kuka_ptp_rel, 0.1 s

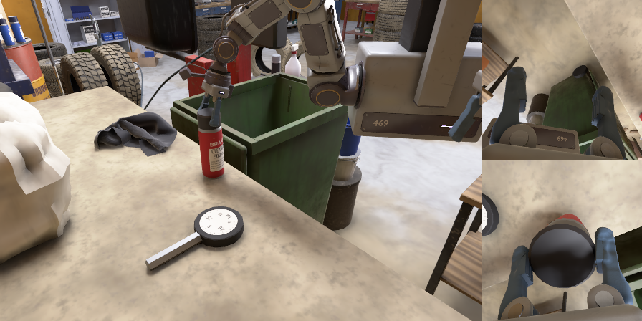R joints 154 10 -109 129 -51 -25 -24, 91 -530 188, 21 -27 -94, -77 -63 0, 68. L joints 158 -14 43 72 38 -81 7, 368 -8 306, 0 0 -100, 0 -100 0, 72. Torso joints 579. Base. Camera 854 -291 527, -84 -17 -52, -18 98 -2

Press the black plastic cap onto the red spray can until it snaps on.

R: PTP_REL {A1 -0.02, A2 0.05, A3 0.04, A4 0.06, A5 0.02, A6 0.07, A7 -0.04}
R: GRIP(72.0)
